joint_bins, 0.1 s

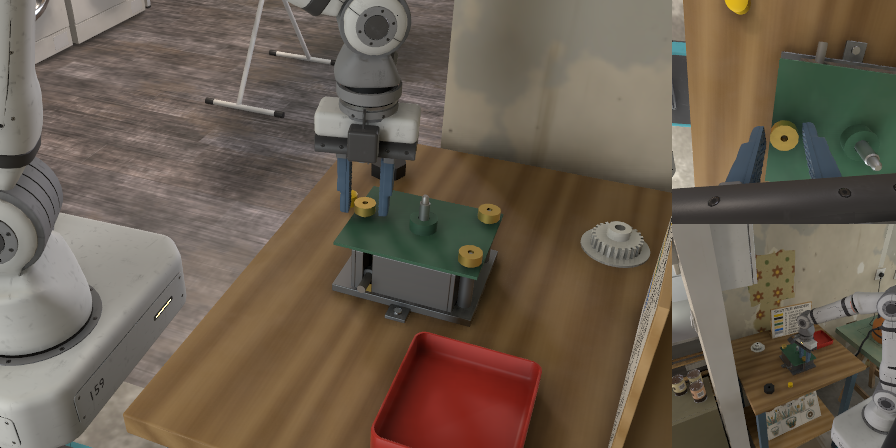R joints -24 7 117 0 56 104, 437 167 946, -1 0 -100, 99 16 -1, 34. Torso joints 385. Base. Camera 641 -534 1412, -27 78 -56, 95 33 0

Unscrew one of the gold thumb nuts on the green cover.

128 128 128 128 128 171 79 128 128 128 128
